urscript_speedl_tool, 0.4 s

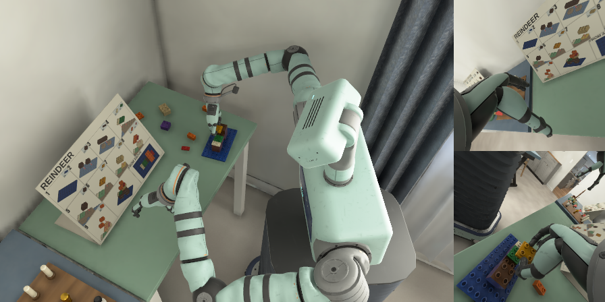R -38 1208 970, 14 99 4, -26 7 -96, 17, tips 14 18 91, 15 58 92, 6 38 52. L -209 1073 560, 0 100 0, 100 0 5, 81, tips 13 10 103, 18 -89 104, 3 -89 105. Base. Camera 1303, 0 81 58, 100 0 0

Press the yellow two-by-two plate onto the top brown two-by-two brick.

speedl(in_tool([0.009, -0.083, 0.045, 0.00, 0.01, 0.08]), a=5) # right
rq_move(250) # right
set_thumb([0.000, 0.000, 0.000]) # right
set_index([0.000, 0.000, 0.000]) # right
set_middle([0.000, 0.000, 0.000]) # right
speedl(in_tool([0.000, 0.000, 0.000, 0.00, 0.00, 0.00]), a=5) # left
rq_move(0) # left
set_thumb([0.000, 0.000, 0.000]) # left
set_index([0.000, 0.000, 0.000]) # left
set_middle([0.000, 0.000, 0.000]) # left
set_base([0.000, 0.000, 0.000])
